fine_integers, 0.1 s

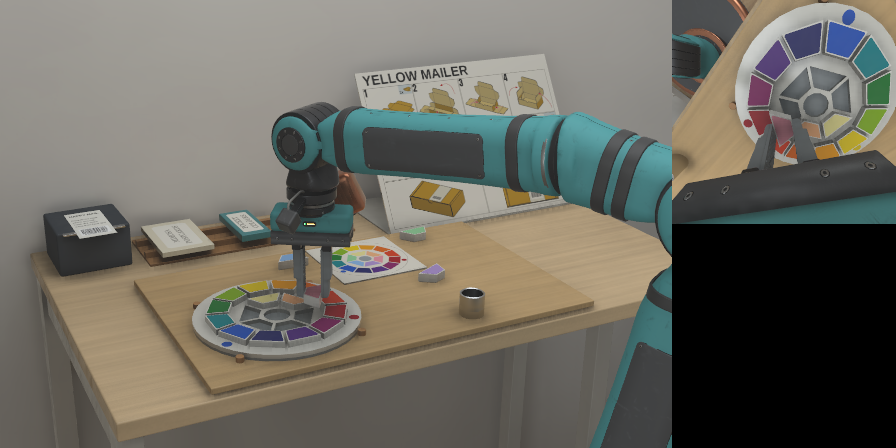R 339 314 64, 0 -1 -100, 22 98 -1, 24. Camera -981 401 667, 93 -8 -36, -9 -100 0
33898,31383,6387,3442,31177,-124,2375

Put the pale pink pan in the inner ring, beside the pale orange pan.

33486,32958,5676,2627,31302,-11,0
